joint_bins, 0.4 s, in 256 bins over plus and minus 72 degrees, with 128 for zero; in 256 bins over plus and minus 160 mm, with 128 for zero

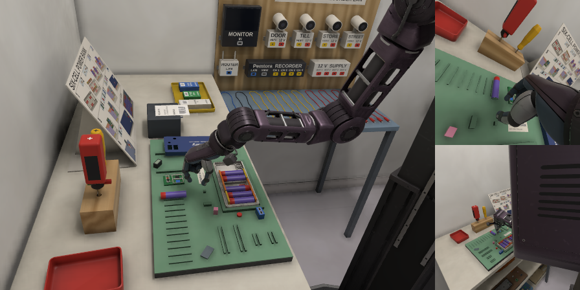R joints -3 13 23 97 -7 -68 35, 395 -413 70, 0 0 -100, 60 -80 0, 14, tips 13 21 104, 13 58 105, 6 36 62, -8 34 55, -18 33 50. Torso joints 870. Base. Camera 778 101 603, -55 -63 -55, -78 62 7

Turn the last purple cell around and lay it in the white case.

161 119 135 92 83 111 182 43 128 128 128 128 128 128 128 128 128 128 128 128 128 128 128 128 128 128 128
